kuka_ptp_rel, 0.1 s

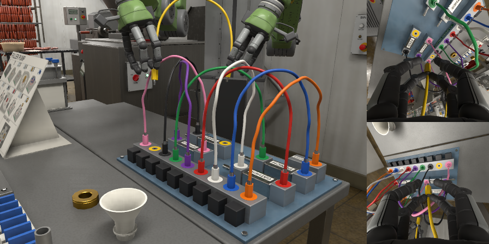R joints -5 11 80 23 141 144 -95, 576 -78 266, 2 30 -95, -63 -74 -25, 23, tips 18 -20 147, 18 19 146, -18 10 147, -18 -9 146. L joints 4 -37 83 84 150 145 -47, 452 116 261, 28 -42 -86, 96 7 28, 23, tips 18 19 147, 18 -20 146, -18 -10 146, -18 9 146. Torso joints 799. Base. Camera 1271 262 355, -90 -32 -29, -34 94 0

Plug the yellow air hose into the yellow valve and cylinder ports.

R: PTP_REL {A1 0.16, A2 2.29, A3 -4.64, A4 -1.36, A5 0.66, A6 -1.06, A7 0.72}
R: GRIP(23.2)
L: PTP_REL {A1 -1.09, A2 1.27, A3 -1.74, A4 -2.90, A5 -1.28, A6 -0.56, A7 0.67}
L: GRIP(23.3)
